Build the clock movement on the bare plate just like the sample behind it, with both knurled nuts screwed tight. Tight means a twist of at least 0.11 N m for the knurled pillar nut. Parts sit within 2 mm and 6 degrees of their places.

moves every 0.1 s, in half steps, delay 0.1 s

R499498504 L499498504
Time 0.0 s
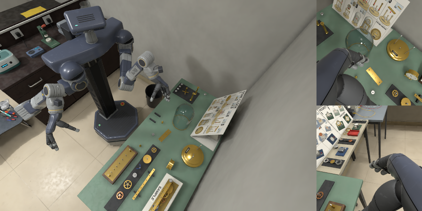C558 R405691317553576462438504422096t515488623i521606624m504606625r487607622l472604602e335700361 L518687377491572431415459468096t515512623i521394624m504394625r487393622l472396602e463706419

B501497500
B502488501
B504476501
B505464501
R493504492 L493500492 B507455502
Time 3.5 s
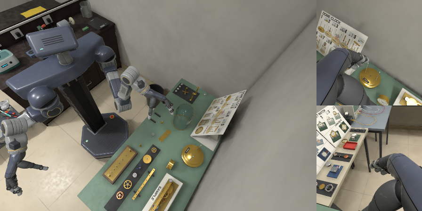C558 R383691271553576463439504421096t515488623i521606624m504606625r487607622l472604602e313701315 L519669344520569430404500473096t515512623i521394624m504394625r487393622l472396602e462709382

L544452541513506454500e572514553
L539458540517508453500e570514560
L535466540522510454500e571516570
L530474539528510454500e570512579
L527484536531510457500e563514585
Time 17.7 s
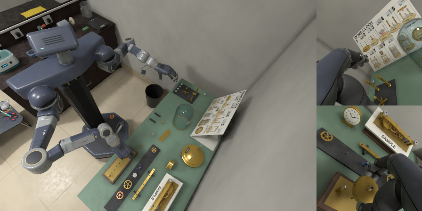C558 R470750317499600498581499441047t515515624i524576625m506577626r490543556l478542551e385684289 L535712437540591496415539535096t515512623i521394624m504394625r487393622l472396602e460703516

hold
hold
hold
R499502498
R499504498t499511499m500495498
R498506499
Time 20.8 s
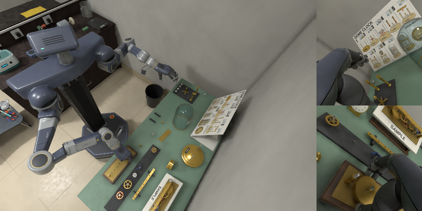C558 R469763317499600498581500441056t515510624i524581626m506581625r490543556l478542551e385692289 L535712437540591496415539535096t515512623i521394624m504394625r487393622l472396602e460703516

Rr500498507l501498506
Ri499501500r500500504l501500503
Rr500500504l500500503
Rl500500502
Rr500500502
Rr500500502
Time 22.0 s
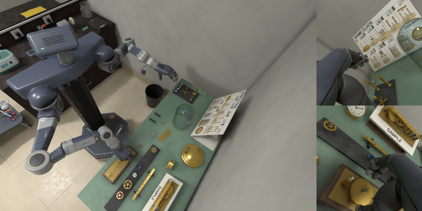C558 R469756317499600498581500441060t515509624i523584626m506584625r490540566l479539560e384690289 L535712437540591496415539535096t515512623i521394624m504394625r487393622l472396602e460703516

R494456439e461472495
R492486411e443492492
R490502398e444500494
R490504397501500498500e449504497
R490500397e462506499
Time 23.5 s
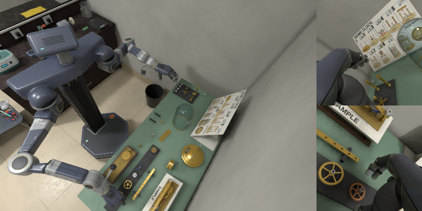C558 R464761261500600499581500441060t515509624i523584626m506584625r490540566l479539560e366693288 L535712437540591496415539535096t515512623i521394624m504394625r487393622l472396602e460703516

hold
hold
hold
R499498504
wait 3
Ri500501500
Rt500495501i498506501m500490497
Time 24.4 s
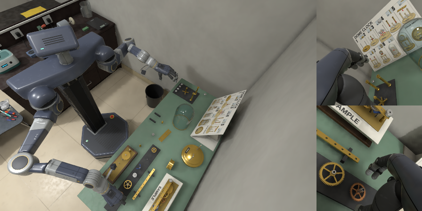C558 R464761261500600499581500441060t515509624i523584626m506584625r490540566l479539560e366693288 L535712437540591496415539535096t515512623i521394624m504394625r487393622l472396602e460703516

Rt500488500i495514500m499468479
Rt500482499i494517498m500462461
Rt500484498i494514497m501475457
Rm501491472
Rm500499489
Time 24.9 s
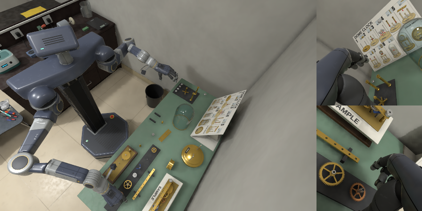C558 R464761261500600499581500441070t515489623i516604624m506544581r490540566l479539560e366693288 L535712437540591496415539535096t515512623i521394624m504394625r487393622l472396602e460703516

Rm500499496
Rm500500498
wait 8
R498502501t500501500i500498501
R498522501502500499500t500509501i500484501
R499544498t500512501i500482498
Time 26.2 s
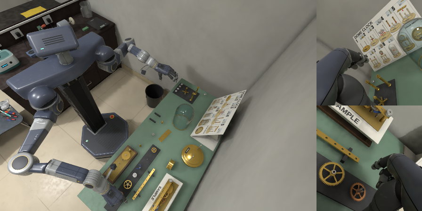C558 R464762261500600500581500441070t515489623i515604624m506544574r490540566l479539560e366693288 L535712437540591496415539535096t515512623i521394624m504394625r487393622l472396602e460703516

R500550500t500514499i500487495
R498544501t500512494i500489484
R498528501t500513486i499496492
R498514501t501510485i500496492e506502500
Rt500506495i500497497
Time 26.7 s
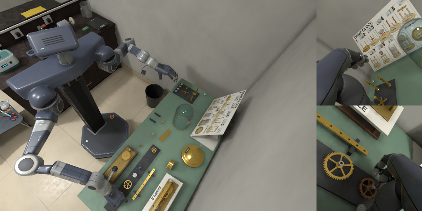C558 R464773261500600500581500441036t515511615i515582613m506544574r490540566l479539560e368700288 L535712437540591496415539535096t515512623i521394624m504394625r487393622l472396602e460703516

Rt499502504i501493495m500500498r500501498l500501498
Rt500501498i501499498m501500500r500501500l500501500
Rt501502494i501497498m500500501r500500501
Ri501494499l500500501
Rt500502497i500495499
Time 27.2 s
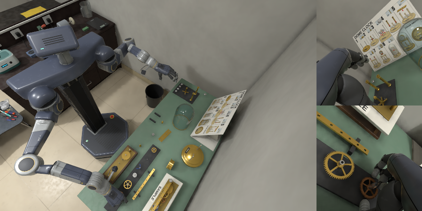C558 R464773261500600500581500441028t516516608i516576608m506544574r490540566l478540560e368699288 L535712437540591496415539535096t515512623i521394624m504394625r487393622l472396602e460703516

Rt500504499i500495500
Rt500505500i500495501
Rt501505500
Ri500501500
Ri500501499
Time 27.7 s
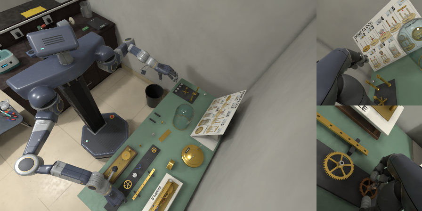C558 R465773261500600500581500441019t517522607i517569609m506544575r490540566l478539560e368699288 L535712437540591496415539535096t515512623i521394624m504394625r487393622l472396602e460703516

Rt500503500
Rt500504500
Rt500501500
Rt500501499i500497499m500500499r500500499l501500499
Rt500502499i501495499m500500497r500500497l501500497
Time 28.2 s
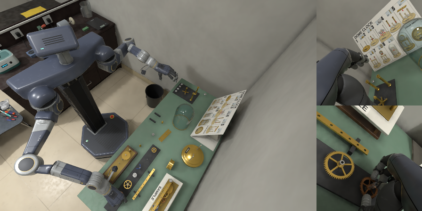C558 R464773261500600500581500441018t517524607i517571607m506544574r490540566l478539560e368699288 L535712437540591496415539535096t515512623i521394624m504394625r487393622l472396602e460703516

Rt500503499
R498496501t501505499i501495499m500500497r500500497l500500497
R498490501m500500497r500500497l500500498
R498484501t500505498m500500497r500500497l501500498
R498482501m500500497r500500497l501501498
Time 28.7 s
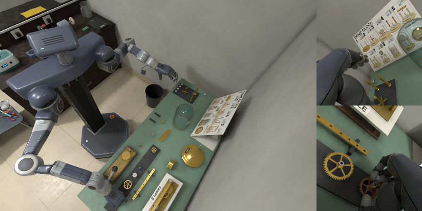C558 R465772261500600500581500441018t517524607i517570608m506544569r490540561l479540555e368699288 L535712437540591496415539535096t515512623i521394624m504394625r487393622l472396602e460703516

R498480501
R498478501m500500497r500501497l500500498
R498472501
R498466501m500500497r500501498l500500498
R498470501
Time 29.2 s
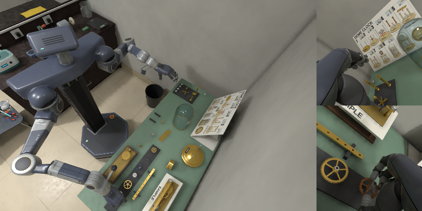C558 R464766261500600500581500441018t517524606i517570608m506544566r491541558l479540553e367696288 L535712437540591496415539535096t515512623i521394624m504394625r487393622l472396602e460703516

Rm500501498r499501498l500501499
hold
hold
R497484518501500498500m500500499r500502499l500501499
R494468537e489478499
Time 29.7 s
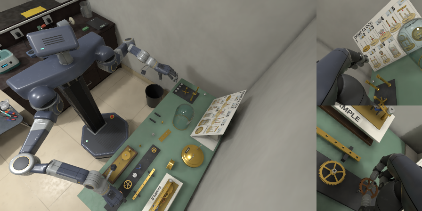C558 R464763261500600501581500441018t517524606i517570608m506545563r490542556l478541551e367695288 L535712437540591496415539535096t515512623i521394624m504394625r487393622l472396602e460703516

R490458557503500495500e479474500
R486460573505500494500e477474501
R486470586507500494500
R485484596508500493500
R486492598508500491500
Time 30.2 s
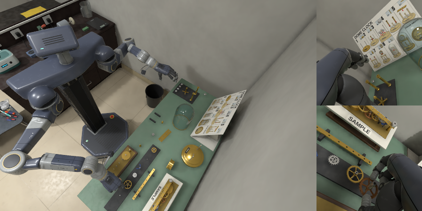C558 R462754280506600504580498441018t517524606i517570608m506545563r490543556l478542551e361689288 L534712437540591496415539535096t515512623i521394624m504394625r487393622l472396602e460703516

R487498596506498492500
R487500583507498494500e494516502
R489502568505500494500e498512501
R494508548503500497500e502512499
R497512530
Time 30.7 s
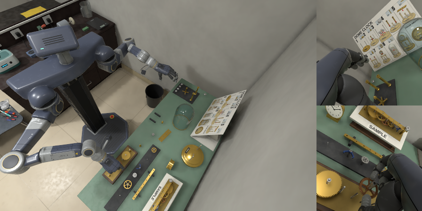C558 R460754302512599509580495441018t517524606i517570608m506545563r490543556l478542551e357693289 L535712437540591496415539535096t515512623i521394624m504394625r487393622l472396602e460703516

R496510514
R497504505
hold
hold
R498502499501500498500
R498504499503502495500
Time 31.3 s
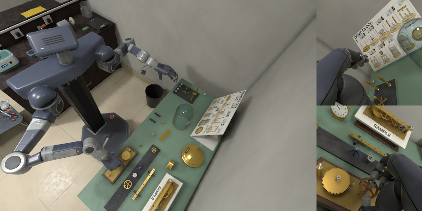C558 R460756305512599510581496441018t517524606i517570608m506545563r490543556l478542551e358695289 L535712437540591496415539535096t515512623i521394624m504394625r487393622l472396602e460703516

R498506499
R498506501
R498506501
R498506501
R498506501
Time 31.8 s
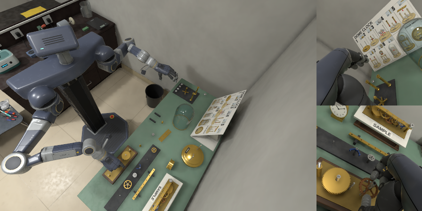C558 R459757305514598511580495440018t517524606i517570608m506545563r490543556l478542551e357697289 L535712437540591496415539535096t515512623i521394624m504394625r487393622l472396602e460703516

R498506499
R498504499
hold
hold
hold
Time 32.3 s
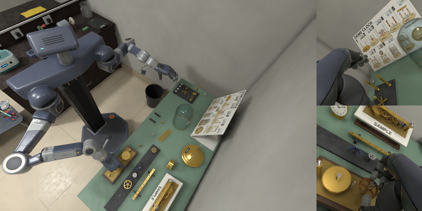C558 R459759305514598511580495440018t517524606i517570608m506545563r490543556l478542551e356698289 L535712437540591496415539535096t515512623i521394624m504394625r487393622l472396602e460703516

hold
hold
Rt501505499i501494497
hold
hold
R498510501
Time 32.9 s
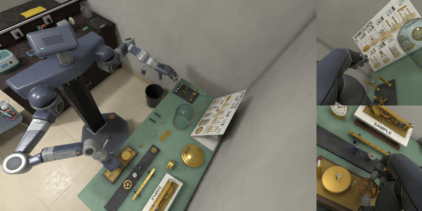C558 R459759304514598511580495440019t518523607i517570607m506545563r490543556l478542551e356698289 L535712437540591496415539535096t515512623i521394624m504394625r487393622l472396602e460703516

R498522501
R498526501
R498524501e502512501
R498522501
R498520501t499504499i500496499
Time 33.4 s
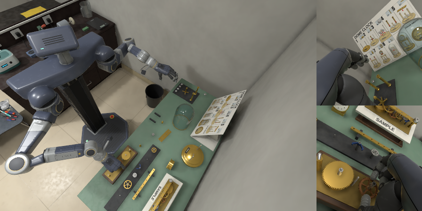C558 R459764304514598511580495440019t518523607i517570607m506545563r490543556l478542551e357702290 L535712437540591496415539535096t515512623i521394624m504394625r487393622l472396602e460703516

R498512501t500501500i500499500
Rt500499500i500501500
Rt500498500i500502500
Rt500496501i500504500
Rt500495500i500505500
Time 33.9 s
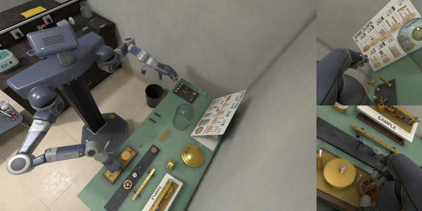C558 R460766305514598510580495440021t518522607i517571608m506545562r490543555l478542550e357703290 L535712437540591496415539535096t515512623i521394624m504394625r487393622l472396602e460703516

Rt498494500i499506500m500500503r500498504l500498504
Rt498496500m500499509l500499503
Rm500497510r500498507l501498506
Rm500500511l501499504
Rm500502509r500499504
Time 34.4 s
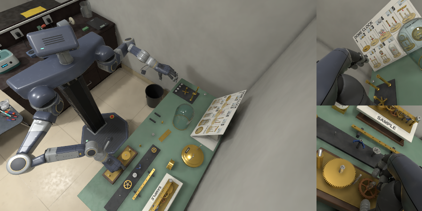C558 R459766304514598510580495440029t516516607i516577608m506542571r490541561l478540555e357703290 L535712437540591496415539535096t515512623i521394624m504394625r487393622l472396602e460703516

Rm500502507r500500504l500500504
Rm500501504r500500505l500500505
Rm500501503r500500505l501500506
Rr500500504l501500506
R498504501
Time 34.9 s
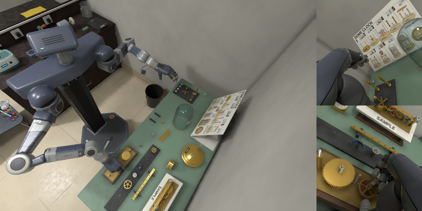C558 R459766304514599510580494440030t516516607i516578608m506545580r490540568l479539560e357703290 L534712437540591496415539535096t515512623i521394624m504394625r487393622l472396602e460703516

R500486500
R499462498t499496504i499505506m500499499
R503434495m500498495l500499500e500452494
R506424486500498500500m500498494r500500498l500500499e504436493
R523450458495498506500t500499502l500500498
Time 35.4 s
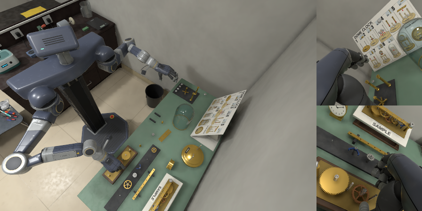C558 R460756303514598510580495440036t515512611i515582613m506544578r490540570l479538563e357698289 L535712437540591496415539535096t515512623i521394624m504394625r487393622l472396602e460703516

R541484427493500511500m500500498r500500498l500500498
R549502414491500513500r500500498l500500498
R549508414491500513500l500500498e561486496
R542520423491500511500e558496499
R533532436492500509500e549510502
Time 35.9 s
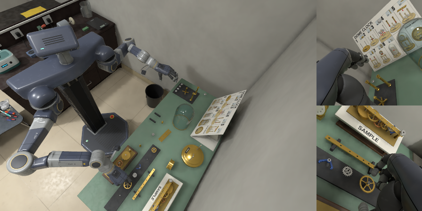C558 R471754283503600504581500441036t515512612i515583614m506544574r490540566l479539560e368689287 L535712437540591496415539535096t515512623i521394624m504394625r487393622l472396602e460703516

R520542461495500504500e534520502
R507542483496500501500e520526502
R501528496e509520502
hold
hold
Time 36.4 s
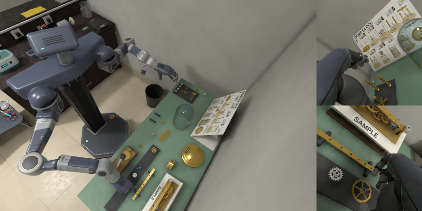C558 R475763275500600501581501441036t515512612i515583614m506544574r490540566l479539560e376693288 L535712437540591496415539535096t515512623i521394624m504394625r487393622l472396602e460703516

hold
R496512501
R496524501
R498528499
R498524501
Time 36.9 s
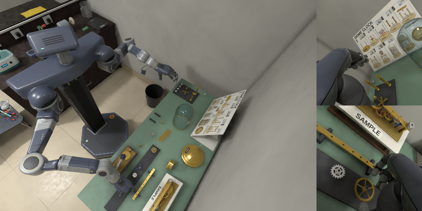C558 R475766275500600501581500441036t515512612i515583614m506544574r490540566l479539560e376695288 L535712437540591496415539535096t515512623i521394624m504394625r487393622l472396602e460703516

R498516501
R498508501
R498504501
hold
hold
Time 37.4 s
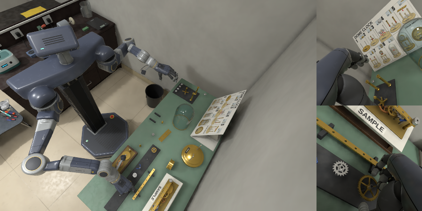C558 R475769275500600501581500441036t515512612i515583614m506544574r490540566l479539560e376698288 L535712437540591496415539535096t515512623i521394624m504394625r487393622l472396602e460703516

Rt501504495i501496494
Rt501505494i501495494
Ri501495495
Rt500504498i500496499
Rt500505499i500495500
Ri501495500
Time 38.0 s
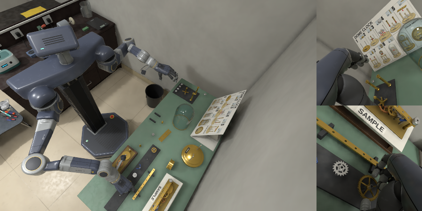C558 R475769275500600501581500441026t516518606i516576607m506544574r490540566l479539560e376698288 L535712437540591496415539535096t515512623i521394624m504394625r487393622l472396602e460703516

Rt501504500i501495500
Rt500499500i500499500
Rt500501500i500497499m500500498r500500498l500500499
Rt500503499i501495498m500500497r500500497l501500497
Ri501495498m500500497r500500497
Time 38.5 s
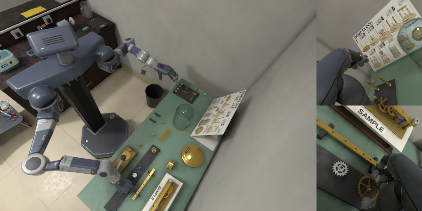C558 R475769275500600501581500441024t516519607i516573608m506544573r490540565l479539559e377698288 L535712437540591496415539535096t515512623i521394624m504394625r487393622l472396602e460703516

R497494503t501505499m500500497r500500497l501500497
R497486503t500504499m500500497r500500497l500500497
R498482501m500500497r500500497
R498482501t500503499i500495499m500500497r500500497l500500498
R498480499i500497500m500500497r500500497l500501498e504486499
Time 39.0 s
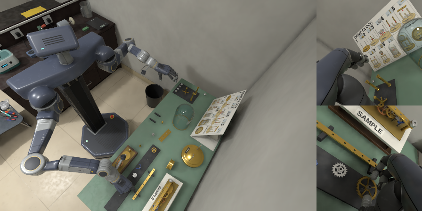C558 R475767275500600501581500441018t516523606i517569606m506544568r490540560l479539555e376697288 L535712437540591496415539535096t515512623i521394624m504394625r487393622l472396602e460703516

R498476499t501500501i500499502m500500506r500500506l500500505e499478498
R498470501t501502501i500497502
R499466502t500503501i500496501
R499476502t500504500i500495500
Rt500504500i501495500m500500501
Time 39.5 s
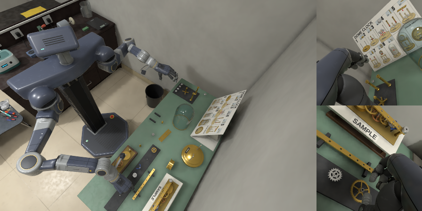C558 R475760275500600501581500441011t517527606i518564608m506544574r491540566l479539559e376692288 L535712437540591496415539535096t515512623i521394624m504394625r487393622l472396602e460703516

Rt500503500i500495500
Rt500503500i500495500
Rt500503500i500495500
R498498501t500503500i500495500
Rt500503500i501495500
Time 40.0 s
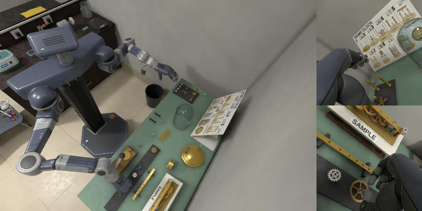C558 R475760275500600501581500441002t517533606i518557608m506543574r491540566l479539559e375691288 L535712437540591496415539535096t515512623i521394624m504394625r487393622l472396602e460703516

Rt500504500i501495500
hold
Rt500497500i498509499
Rt500488501i498519499
Rt499481502i497523500
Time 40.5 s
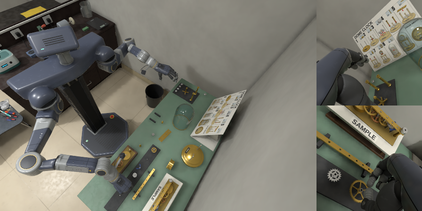C558 R475759275500600501581500441001t517534606i519557608m506543574r491540566l479539559e375691288 L535712437540591496415539535096t515512623i521394624m504394625r487393622l472396602e460703516

Rt497482505i497521506
Rt497486505
hold
R498504501t500497501
R500520500498500501500t500499500
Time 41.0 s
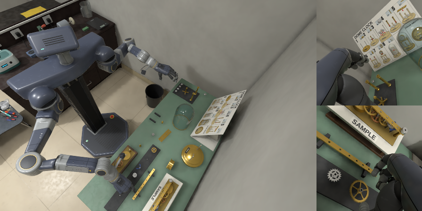C558 R475760275500600501581500441036t514512612i515582614m506543574r491540566l479539559e375691288 L535712437540591496415539535096t515512623i521394624m504394625r487393622l472396602e460703516

R499536498t501500500
R499540498
R498536501499500498500
R498522501
R498512501e502504501
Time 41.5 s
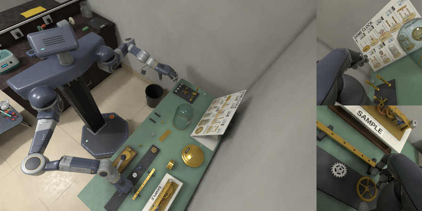C558 R475769275500600500581500441036t515512612i515582614m506543574r491540566l479539559e376697288 L535712437540591496415539535096t515512623i521394624m504394625r487393622l472396602e460703516

R498504501e504498501
hold
hold
Rt501505494i501495494
hold
hold
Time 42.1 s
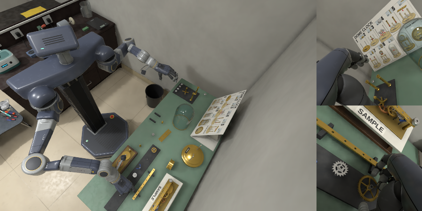C558 R475770275500600500581500441034t516513611i515580612m506543574r491540566l479539559e377697288 L535712437540591496415539535096t515512623i521394624m504394625r487393622l472396602e460703516

Rt500504499i500497499
Rt500505500i500495500
Ri501495500
Rt501504500i501495500
Rt500500499i500498499
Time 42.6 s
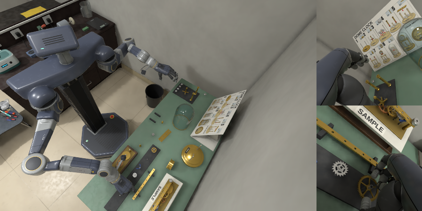C558 R475769275500600500581499441023t516520607i516574608m506543574r491540566l479539559e377697288 L535712437540591496415539535096t515512623i521394624m504394625r487393622l472396602e460703516

Rt500502498i500496498m500500498r500501498l500500498
Rt500504498m500500497r500500497l501500497
R498498501i501495499m500500497
R498492501m500500497r500500497l501501497
R498486501m500500497r500500497
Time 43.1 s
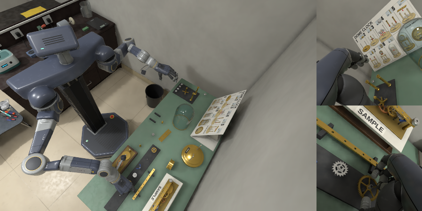C558 R475770275500600500581500441023t517520606i516574608m506544572r491540563l479539557e377697288 L535712437540591496415539535096t515512623i521394624m504394625r487393622l472396602e460703516

R498482501m500500497l500500498
R498482501m500500497r499500497l500500498
R499478502
R499474502m500500497r500501497l500501498
R498468501
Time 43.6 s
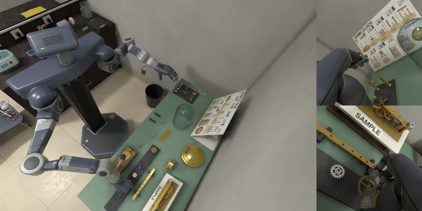C558 R475765275500600500581499441023t517520606i517573608m506544567r490540559l479540553e376695288 L535712437540591496415539535096t515512623i521394624m504394625r487393622l472396602e460703516

R498468501m500500497r500501498l500501498e498480499
R498478501e502482499
hold
Ri501494498m500501499r499502499l500501500
hold
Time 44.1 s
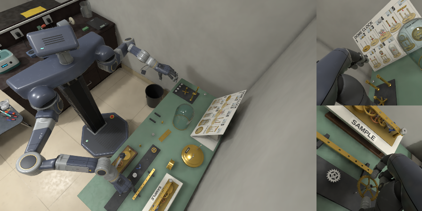C558 R475759275500600499581499441023t517520606i517573608m506544564r490541557l478541551e376691288 L535712437540591496415539535096t515512623i521394624m504394625r487393622l472396602e460703516

R497496505
R491480519
R486466536499500498500
R478458559499500496500
R472460580e481476499
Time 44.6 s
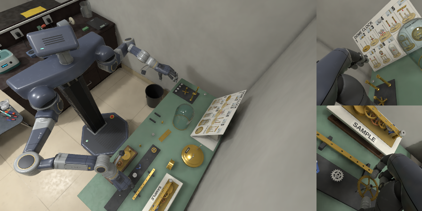C558 R474756279501600500581499441024t517520606i517573608m506545563r490543556l478542551e374689288 L535712437540591496415539535096t515512623i521394624m504394625r487393622l472396602e460703516

R467474591501500496500e485480500
R466488596501500496500
R468498589
R474504573501500498500
R482508551e506508500
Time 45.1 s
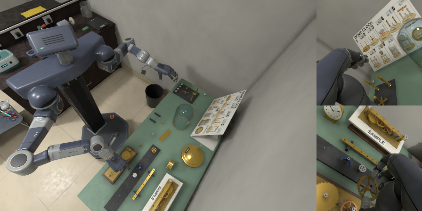C558 R466750302505600499580496441024t517520606i517573608m506545563r490543556l478542551e370686287 L535712437540591496415539535096t515512623i521394624m504394625r487393622l472396602e460703516

R488512531e511504501
R494508514500500500500
hold
hold
R498500499
